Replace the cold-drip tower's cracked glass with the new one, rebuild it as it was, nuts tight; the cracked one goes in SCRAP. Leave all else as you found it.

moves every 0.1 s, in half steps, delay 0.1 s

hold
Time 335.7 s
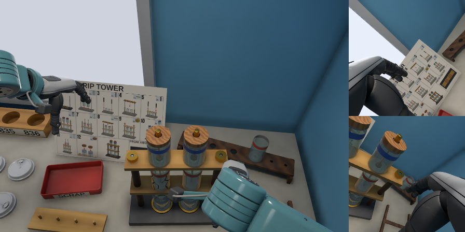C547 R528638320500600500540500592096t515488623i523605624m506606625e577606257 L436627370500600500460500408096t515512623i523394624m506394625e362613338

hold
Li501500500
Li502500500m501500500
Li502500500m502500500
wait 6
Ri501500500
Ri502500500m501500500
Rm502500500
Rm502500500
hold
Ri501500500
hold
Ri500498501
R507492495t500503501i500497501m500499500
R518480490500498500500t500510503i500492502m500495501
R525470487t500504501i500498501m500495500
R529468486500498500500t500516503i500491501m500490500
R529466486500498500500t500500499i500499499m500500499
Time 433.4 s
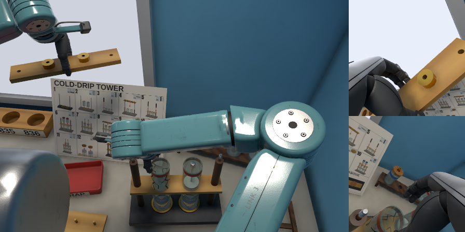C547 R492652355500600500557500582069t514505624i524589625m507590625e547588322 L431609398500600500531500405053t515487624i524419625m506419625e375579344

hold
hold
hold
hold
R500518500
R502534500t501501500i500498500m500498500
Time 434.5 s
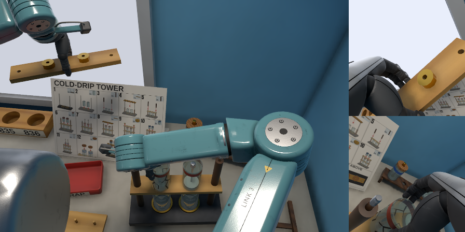C547 R492663355500600500557500582058t515511624i524584625m507584625e548598324 L431609398500600500531500405053t515487624i524419625m506419625e375579344

Rt500499500i500497500m500496500
Rt500503500m500501500
Rt501512499i499498500m500498499
R500500500t502519497i499494499m499495498
R500490500t501516497
R500478500t501518497i499488499m500489498
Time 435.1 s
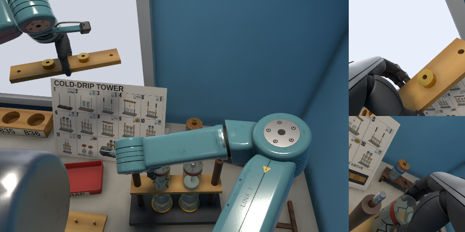C547 R492665355500600500557500582048t515516625i524579626m506579625e547599325 L431609398500600500531500405053t515487624i524419625m506419625e375579344

R500464500i499488498
R500454500
R502444500e501466488
R500436500e501460486
R500418500e499454482
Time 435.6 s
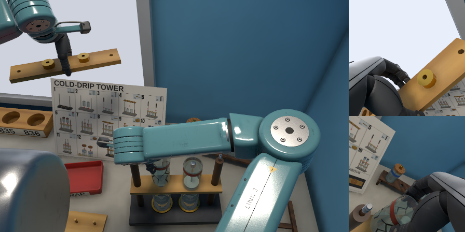C547 R492655355500600500557500582047t515516625i524577625m506578625e548594323 L431609398500600500531500405053t515487624i524419625m506419625e375579344

R498404500e499438474
R488396503500498500500e489426472
R472398505500494502500e477434479
R452408510500490504500
R435422515500486504500
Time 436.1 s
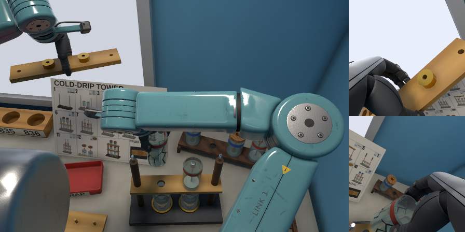C547 R489631356500600500555500583047t515516625i524577625m506577625e546578317 L431609398500600500531500405053t515487624i524419625m506419625e375579344

R417456520500482504500
R405494520502480506500
R409534520502480508500
R417558520502480508500e450526536
R421572518502482506500
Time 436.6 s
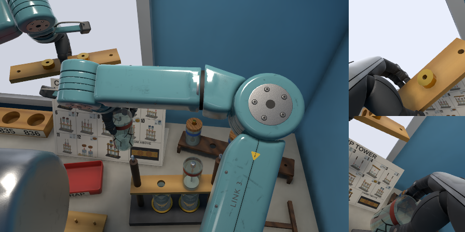C547 R468623360495600500541502591047t515516625i524577625m506577625e532575323 L431609398500600500532500405053t515487624i524419625m506419625e375579344

R421574518502482506500
R421574518502482506500
R423574518502482506500
R423574518502482506500
R423574518502482506500
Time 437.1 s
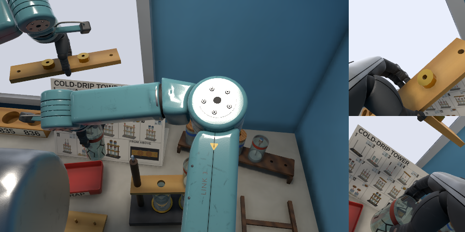C547 R444644366490599500524502597047t515516625i524577625m506577625e514588333 L431609398500600500532500405053t515487624i524419625m506419625e375579344

R423574518502482506500
R423574518502484508500e453584520
R423574520502484508500e453604516
R423574520502482506500e452616508
R423572518502482506500e448614496
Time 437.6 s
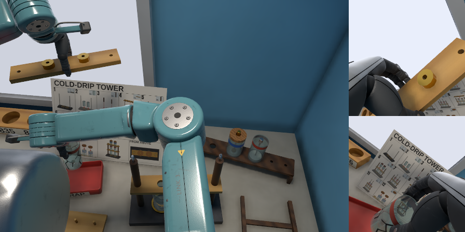C547 R425662370485599499510502599047t515516625i524577625m506577625e502604337 L431609398500600500531500405053t515487624i524419625m506419625e375579344

R423576518502482506500e445602486
R425572519504484506500e443586479
R431568517504484506500e443566477
R443556513502486506500
R456542510502490504500
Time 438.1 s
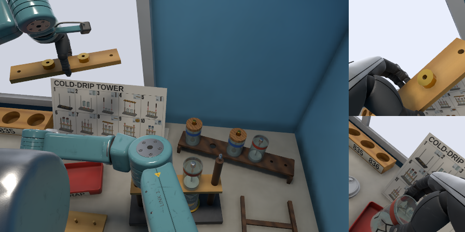C547 R405680375481598498494501600047t515516625i524577625m506577625e487628334 L431609398500600500531500405053t515487624i524419625m506419625e375579344

R476524507e477522485
hold
hold
R502500500500500502500
hold
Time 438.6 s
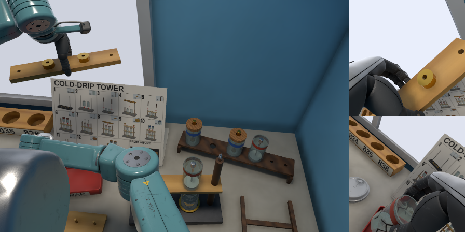C547 R399686376480598498489500599047t515516625i524577625m506577625e481632331 L431609398500600500531500405053t515487624i524419625m506419625e375579344

R500502500
R500514500
R500530500t501520496m500492498
R498538500
R498540500e491534484
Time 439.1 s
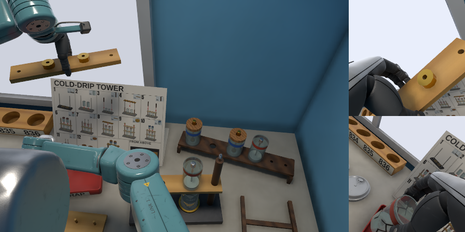C547 R399689376479598498489500599047t515516625i524577625m506578625e481634330 L431609398500600500531500405053t515487624i524419625m506419625e375579344

R500536500
R502530498
R508518500502500498500
R518510501500500496500
R528508503500500494500
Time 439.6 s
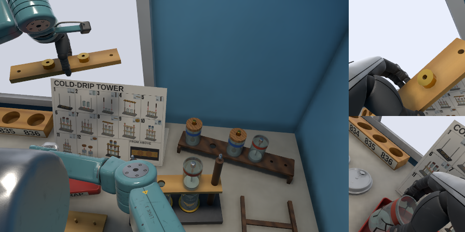C547 R399698376480598498489500599046t515516624i524577625m506578625e480640327 L431609398500600500531500405053t515487624i524419625m506419625e375579344

R534512504500500494500
R538516504502500492500
R540520504502500492500e526522499
R538524504500500492500e522524497
R534526504500500492500
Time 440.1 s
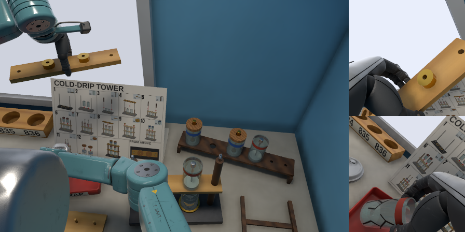C547 R408701377485599499489500599047t515516624i524578625m506578626e487643329 L431609398500600500531500405053t515487624i524419625m506419625e375579344

R532526503502500490500
R530526503502500490500
R528528503502500490500e508516494
R524530503500500492500e505524488
R520528501500500492500e501522488
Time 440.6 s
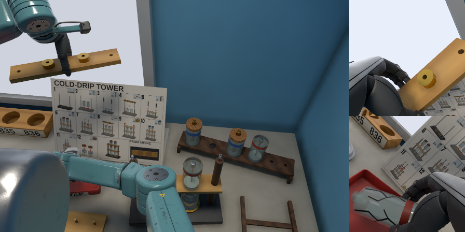C547 R417708378493600500489500599047t515516624i524578625m507579626e491647328 L431609398500600500531500405053t515487624i524419625m506419625e375579344

R518528499502500492500e498514492
R514526499502500492500e496508494
R510524502500500494500t501515498i499492500m500492498e494506496
R506516502500500496500t500505499i500497500m500497499
R504508500t500499500i500501500m500501500
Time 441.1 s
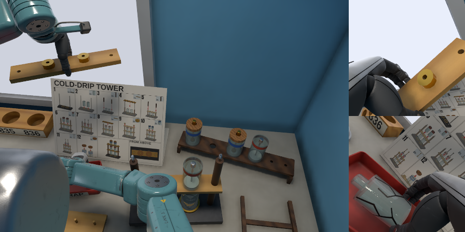C547 R422715379499600500490500599048t516516624i524578625m507579626e491651326 L431609398500600500531500405053t515487624i524419625m506419625e375579344

R502506500500500498500m500502500
R502504502500500498500t500499500i500502500m500503500
Rt500499500i500503500m500503500
Rt500495500i500506500m500505500
Rt500493500i500506500m500505500
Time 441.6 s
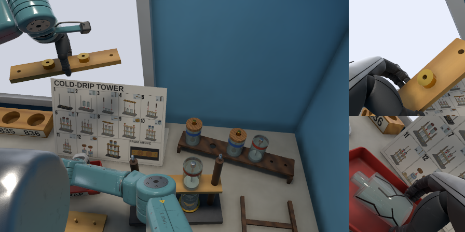C547 R422716379500600500489500599053t516513624i524581625m507582626e491651325 L431609398500600500531500405053t515487624i524419625m506419625e375579344

Rt499495500i500504500
Rm499502500
hold
hold
R500472500
R500444500
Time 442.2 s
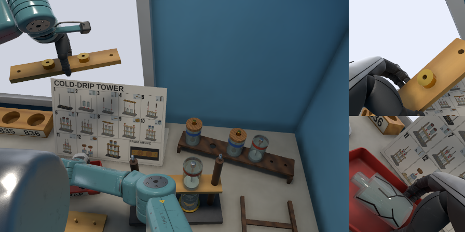C547 R422716379500600500489500599064t515507624i524586625m506586626e490651325 L431609398500600500531500405053t515487624i524419625m506419625e375579344

R500420500
R500406500e515458523
R500396500e513450525
R506394500e515448525
R524400503500502500500e529438529
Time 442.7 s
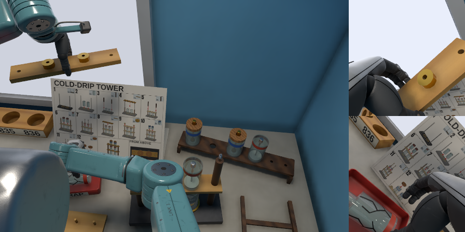C547 R422695379500600500489500599064t515507624i524586625m506587626e495642331 L431609398500600500531500405053t515487624i524419625m506419625e375579344

R544408506500504500500e545432528
R568430509e565446519
R589450510498504500500i500501500e580468508
R601466511498506500500e588482500
R603474513500506500500e588488494
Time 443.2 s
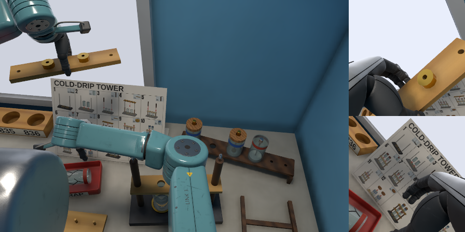C547 R439672381500600500493500600065t515507624i524587625m506587626e514628336 L431609398500600500531500405053t515487624i524419625m506419625e375579344

R603478515500506498500e588488488
R605478513500506498500t500499500m500501500e585488482
R605478513498506500500e583488476
R605478513498506500500e581488470
R605482513500506500500e577488467
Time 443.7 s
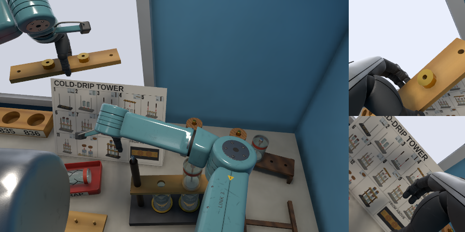C547 R463667384500600500498500600066t515506624i524587625m506587626e533625332 L431609398500600500531500405053t515487624i524419625m506419625e375579344

R605486513500506498500
R607490513
R607494513500506500500i500501500m500501500
R607502513500506500500
R607508513500506500500e554494454
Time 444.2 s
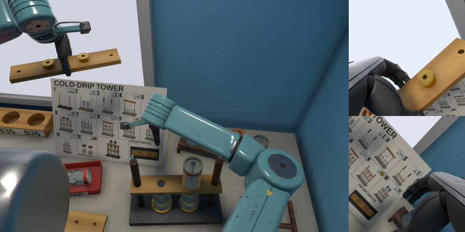C547 R492664388500600500503500600066t515506624i524587625m506588626e552623322 L431609398500600500531500405053t515487624i524419625m506419625e375579344

R607514513500506500500
R605516513500506500500t500499500
R605520513500506500500
R605520515500506498500
R605522513500506498500
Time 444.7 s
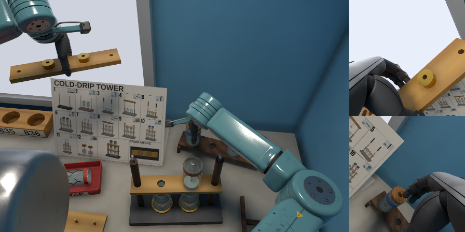C547 R520667391500600500508500600067t515506624i524588625m506588626e564623310 L431609398500600500531500405053t515487624i524419625m506419625e375579344

R605522511500506500500t500499500i500501500m500501500
R605524511500506500500e521496471
R605522513502506500500
R605522515502506500500
R603522513500506500500
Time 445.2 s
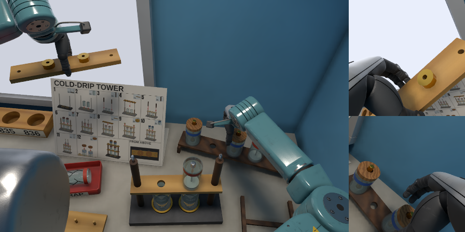C547 R548673395500600500513500599069t515505624i524588625m506589626e570623302 L431609398500600500531500405053t515487624i524419625m506419625e375579344

R599522512500506500500
R593520512500506498500
R577516511
R556512507502504498500
R532508503
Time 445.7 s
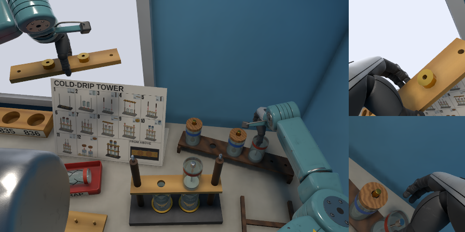C547 R573679398500600499518501598069t515505624i524588625m506589626e570625302 L431609398500600500531500405053t515487624i524419625m506419625e375579344

hold
R500500500500500500500
hold
hold
R498516500
R498534500i500499500
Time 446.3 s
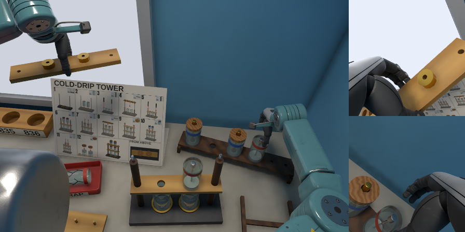C547 R577680398500600500519500598069t515505624i524588625m506589626e569626302 L431609398500600500531500405053t515487624i524419625m506419625e375579344

R498546500t500505500i499496500m500497499
R498546500t500502500i500497500m500498500
R500540500t500507500i500492500m500493500
R500530500t500510500i500488500m500489500e494506506
R500516500t500511500i500488500m500488500
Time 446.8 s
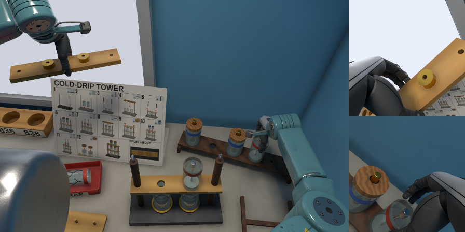C547 R576690398500600500519500598062t515508625i524584625m506586625e567630303 L431609398500600500531500405053t515487624i524419625m506419625e375579344

Rt500501500i500495500m500489500
Rt500497500i500501500m500499500
Rt501506499i499497499m500499499
Rt501516498i499494499m500497498
Rt502521497i499491499m500493498
R500494500i499491499
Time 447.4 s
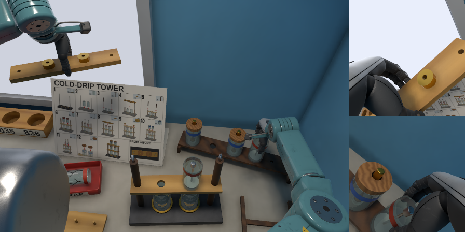C547 R576692398500600500519500598048t515513624i524576625m506576625e567630304 L431609398500600500531500405053t515487624i524419625m506419625e375579344

R500484500t501519497i499489498m500491498
R500470500i499488498m500490498
R500458500
R500448500
R500438500
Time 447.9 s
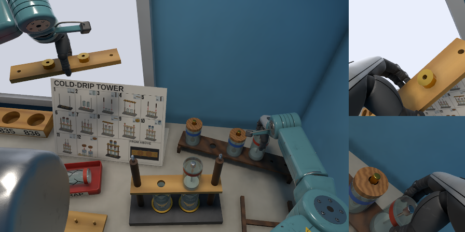C547 R576687398500600500519500598047t515514624i524576625m506576625e568628303 L431609398500600500531500405053t515487624i524419625m506419625e375579344

R498426498
R494408496
R477404489500494500500
R451414476500486500500
R430430463498480500500e519470473
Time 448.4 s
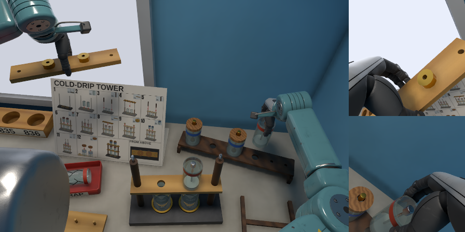C547 R574666398500600500517499598047t515514624i524575625m506575625e571621301 L431609398500600500531500405053t515487624i524419625m506419625e375579344

R418440456498476502500
R412448454500474502500
R410450454500474500500
R410450454498474500500
R408450454498474502500
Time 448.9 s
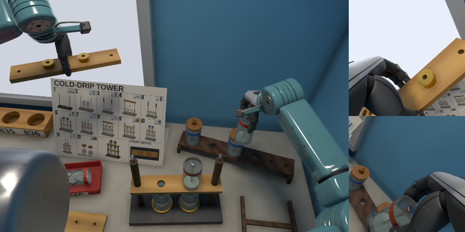C547 R553650387501600501496499600047t515514624i524575625m506575625e575615294 L431609398500600500531500405053t515487624i524419625m506419625e375579344

R410452454500476502500
R410450454500476502500
R410450454498474500500e495478512
R410450456498474500500e493476516
R408458454500474502500
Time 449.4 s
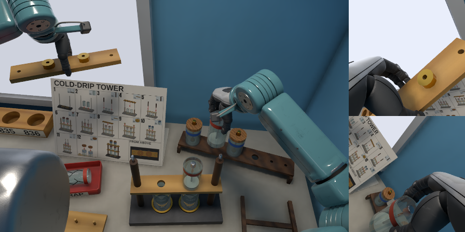C547 R529637374501600500474500596047t515514624i524575625m506575625e575611294 L431609398500600500531500405053t515487624i524419625m506419625e375579344

R404470452500474502500
R404486450498472500500
R404506450498472500500
R414536456500476502500
R430566465500480502500
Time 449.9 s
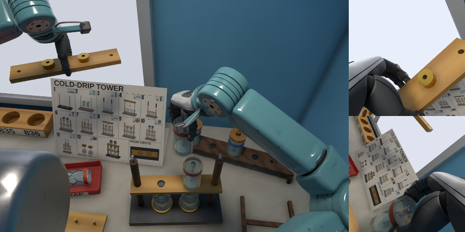C547 R504632362501600500451500587046t515514624i524575625m506575625e571609301 L431609398500600500531500405053t515487624i524419625m506419625e375579344

R451584474498486500500
R465588482500490500500e498534502
R477578489500494500500e500528498
R490558494
R498534498
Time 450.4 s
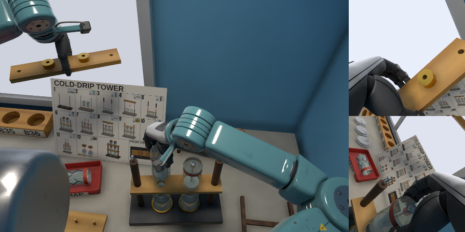C547 R491652355501600500441500581046t515514624i524575625m506575625e570617303 L431609398500600500531500405053t515487624i524419625m506419625e375579344

R500514498
hold
hold
hold
R502504502502500502500
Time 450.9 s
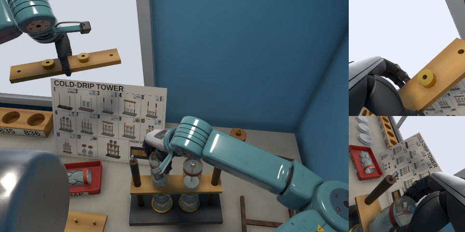C547 R491657355500600500441500581046t515514624i524575625m506575625e570619303 L431609398500600500531500405053t515487624i524419625m506419625e375579344

R502510502
R502512500
R500510498
R500510498
R500510500
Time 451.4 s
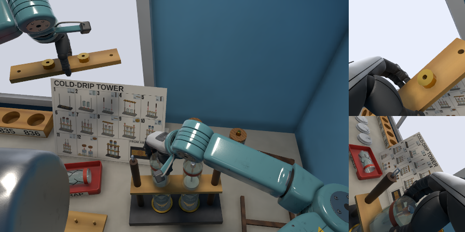C547 R491659355500600501441499580046t515514624i524575625m506575625e570620302 L431609398500600500531500405053t515487624i524419625m506419625e375579344

hold
hold
hold
R500510498
R500520498
